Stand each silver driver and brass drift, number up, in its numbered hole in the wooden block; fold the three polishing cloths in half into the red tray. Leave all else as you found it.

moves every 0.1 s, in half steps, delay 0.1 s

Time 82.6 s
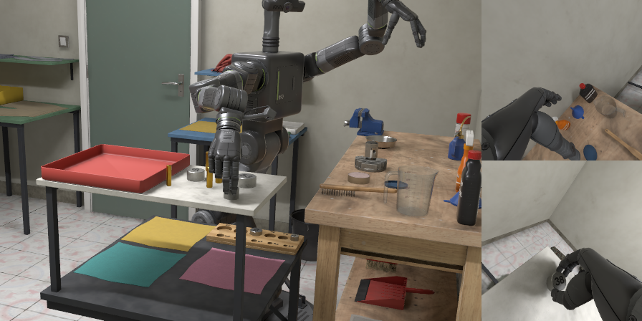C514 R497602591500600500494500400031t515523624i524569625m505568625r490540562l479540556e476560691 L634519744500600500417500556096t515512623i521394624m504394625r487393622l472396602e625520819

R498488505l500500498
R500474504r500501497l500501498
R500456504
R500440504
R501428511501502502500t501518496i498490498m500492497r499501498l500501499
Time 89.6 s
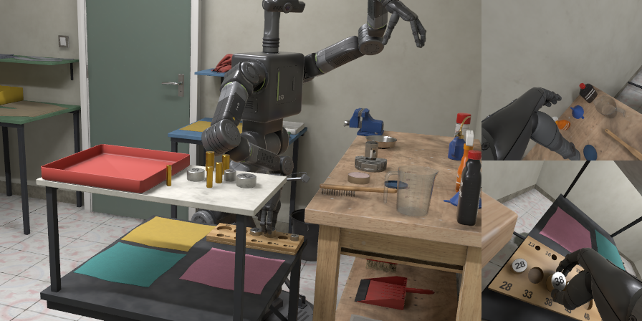C514 R530676718500600500456500410031t515523624i524569625m507568626r490543556l478542551e487594698 L634519744500600500417500556096t515512623i521394624m504394625r487393622l472396602e624520819

R501504502
R501502502
R499500503
hold
hold
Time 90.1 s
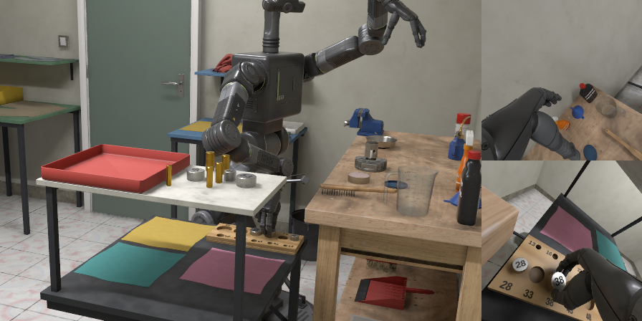C514 R530678718500600500457500410031t515523624i524569625m507568626r490543556l478542551e487595699 L634519744500600500417500556096t515512623i521394624m504394625r487393622l472396602e624520819

hold
R501498502t502511498i499494499m500495499
Rt501500500i500499500m500499500
Rt500499500i500501500m500501500
Rt499499500i500501500m500502500
Rt499499500i500502500m500503500
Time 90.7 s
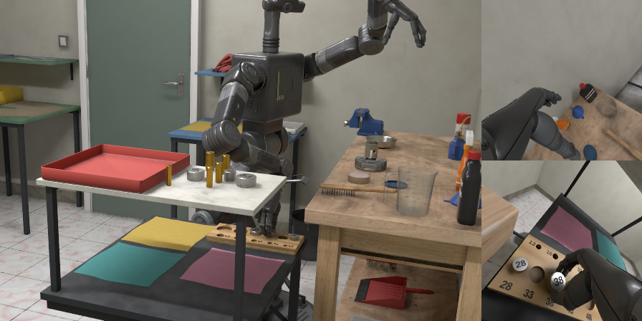C514 R530678718500600500456500410034t516520625i524570626m507570626r490543556l478542551e487595699 L634519744500600500417500556096t515512623i521394624m504394625r487393622l472396602e624520819

Rt500498500i500503500m500503500
Rt500495500i500506500m500507500r500498503l501498502
Rt500497500r500499503l500499503
Rm499503500r500498507l501498506
Rm499501500
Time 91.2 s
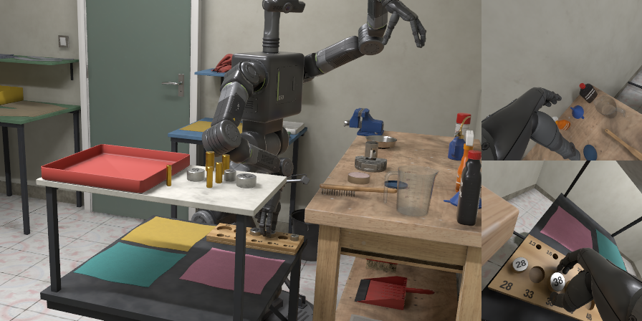C514 R530678718500600500457500410044t515517625i524576626m507576626r490542558l478541553e487595699 L634519744500600500417500556096t515512623i521394624m504394625r487393622l472396602e624520819

Rm500500499r500500504l500500503
Rm500500499r500500502l500500502
Rr500500502l500500502
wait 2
R499484503r500499501
R499468503
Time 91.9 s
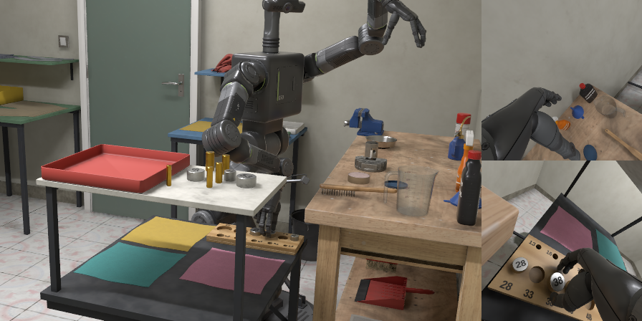C514 R530678718500600500457500410045t515517625i524577626m506577625r490541565l478540559e487595699 L634519744500600500417500556096t515512623i521394624m504394625r487393622l472396602e624520819

R500450500
R499440494
R494436476
R490436455
R487438437
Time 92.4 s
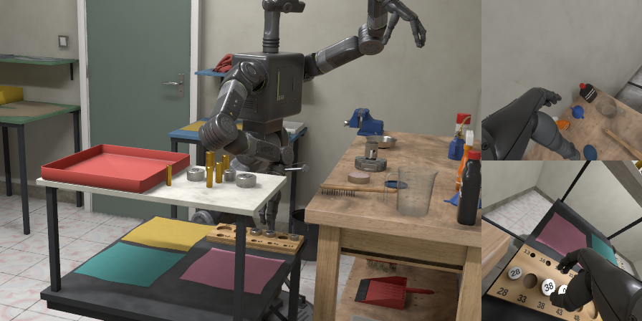C514 R529666716500600500457500410045t515517625i524577626m506577625r490540566l479540559e484588696 L634519744500600500417500556096t515512623i521394624m504394625r487393622l472396602e624520819

R488444430500498500500t500502500i500498500m500497500
R491438430500496500500t500505499i500496499m500498499
R492428437500494500500t500503500m500498500
R494420442498494501500t500502500
R496418445498494501500t501507499i499496500m500497500r500500498l500500499
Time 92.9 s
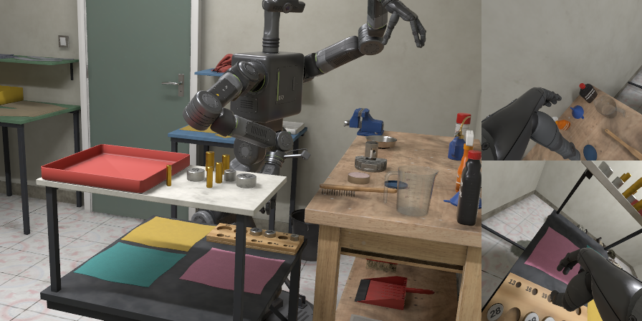C514 R527652700500600501458500409040t515520624i524574625m506575625r490540566l479540559e471571695 L634519744500600501417500556096t515512623i521394624m504394625r487393622l472396602e624520819

R495418448499494498500t500503500i500497500m500496500r500501500l500499500
R495418448499494498500t500503500i500499500m500499500
R495414455500494500500t500508498i500497499m500496499r500500499l501500499
R494410463498494501500t500499500i500501500m500500501r500500501l501500501
R492406472498494501500t500506499i500497500m500496499r500500499l501500500
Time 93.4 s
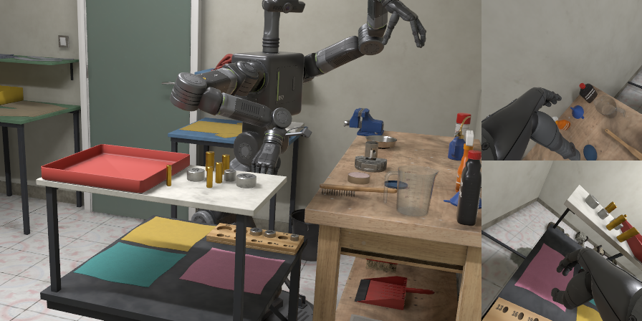C514 R526628684500600500464500407030t515526624i524570625m506572625r490541566l478539559e460558698 L634519744500600500417500556096t515512623i521394624m504394625r487393622l472396602e624520819

R493406479500494500500t500496501i500501501m500500501r500500501l500500501
R493404483500494500500t500503500i500499500m500498499
R493402481500494500500t500496501m500500501
R492406480500494500500
R488410477500494500500
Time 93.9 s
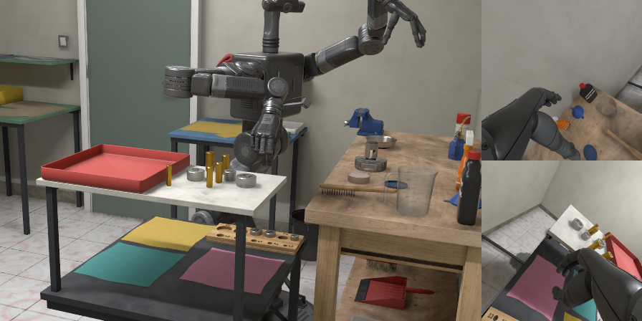C514 R524604677500600500469500405027t515527624i524569625m506569625r490540566l479539559e453552703 L634519744500600500417500556096t515512623i521394624m504394625r487393622l472396602e624520819

R474424468500492500500i500501501e473494521
R459438456498488501500e465492532
R446452445498486501500
R439462439500486500500
R439470435499486498500
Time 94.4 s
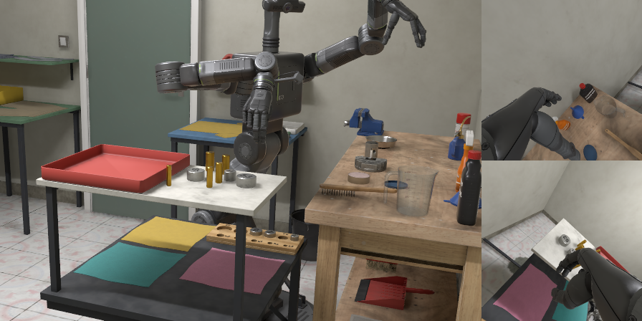C514 R516586667499600500478500402030t515524624i524570626m506569626r490540566l479539560e446549710 L634519744500600500417500556096t515512623i521394624m504394625r487393622l472396602e624520819

R443478430497486499500
R448486426498488501500
R451494419498490501500e496504505
R454498416500490500500
R456500417500490500500
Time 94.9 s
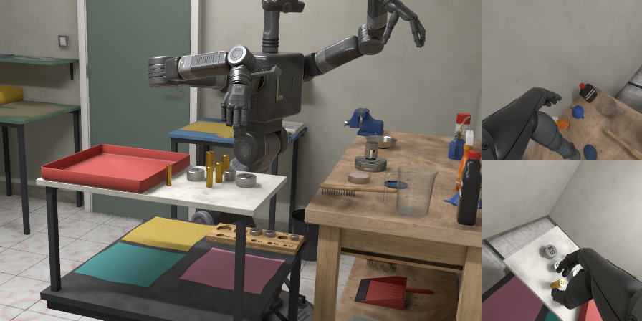C514 R501581647500600500489500401030t515524624i524570626m506569626r490540566l479539560e440547716 L634519745500600500417500556096t515512623i521394624m504394625r487393622l472396602e624520819

R455500418498490501500
R457502423498490501500
R466510439498492501500
R475518457498494501500
R489524479
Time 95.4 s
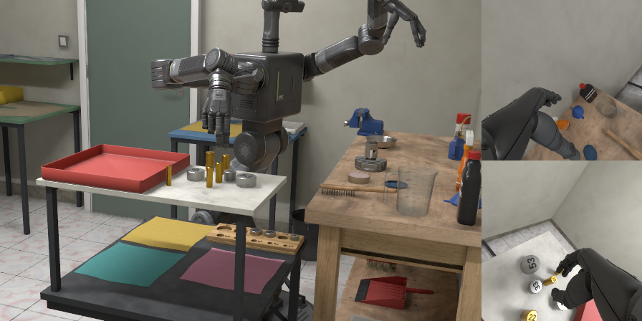C514 R490583626500600501498501400030t515524624i524570626m506569626r490540566l479539560e443548712 L634519744500600500417500556096t515512623i521394624m504394625r487393622l472396602e624520819

R497526495
R501516502
hold
R502498504
hold
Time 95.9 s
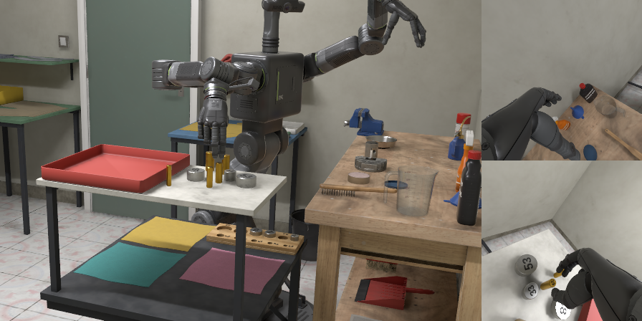C514 R488588623500600500500500400030t515524624i524570626m506569626r490540566l479539560e443548712 L634519744500600500417500556096t515512623i521394624m504394625r487393622l472396602e624520819

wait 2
R502504504t500501500i500499500m500499500
R502512504e498510501
R500522504499500498500e498506501
R502526504
R499524503
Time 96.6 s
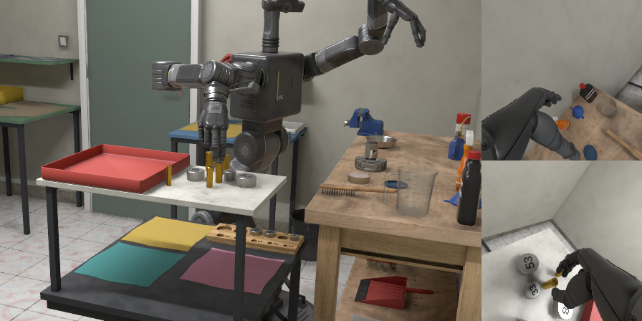C514 R488591623500600500499500400029t515525624i524569626m506568626r490540566l479539560e443549712 L634519744500600500417500556096t515512623i521394624m504394625r487393622l472396602e624520819

R501516502
hold
R502500504
hold
Rt500505500i500494500m500495500
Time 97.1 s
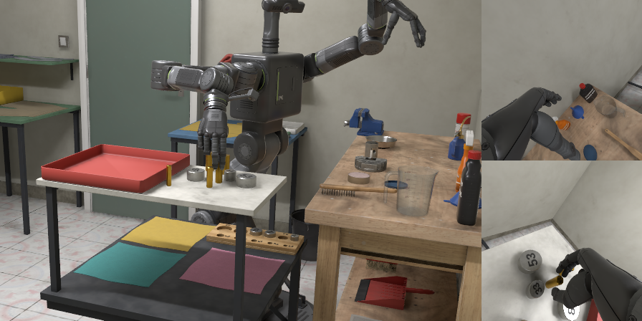C514 R488595623501600500499500400028t515525624i524569626m506568626r490540566l479539560e443549713 L634519744500600500417500556096t515512623i521394624m504394625r487393622l472396602e624520819

hold
Rt500505500i500493500m500494500
Rt500504500i500493500m500494500
Rt500504500i500493500m500494500
Rt499504500m500494500
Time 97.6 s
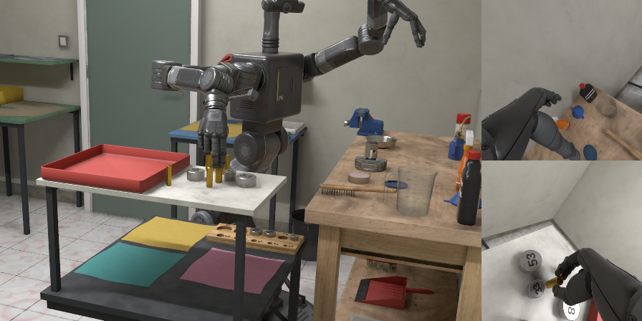C514 R488595623500600500499500400016t516531624i524561626m506562626r490540566l479539560e443549713 L634519744500600500417500556096t515512623i521394624m504394625r487393622l472396602e624520819

Rt500502499i500497499m500499499
Rt501508498i499495498m500497498r500500499l500500499
Rt502514495i498493497m500495496r500500497l500500497
Rt502517495i498492497m500493497l501500497
Ri498492497r500500497
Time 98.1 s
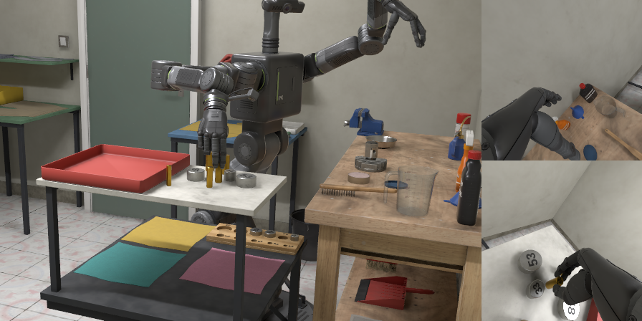C514 R488595623500600500499500400012t515532624i524558626m506559625r490540565l479539558e443549713 L634519744500600500417500556096t515512623i521394624m504394625r487393622l472396602e624520819

Ri498491497m499492497r500500497l501501497
hold
Rr500500497
Rm500493497r500500497l500500498
R499490503
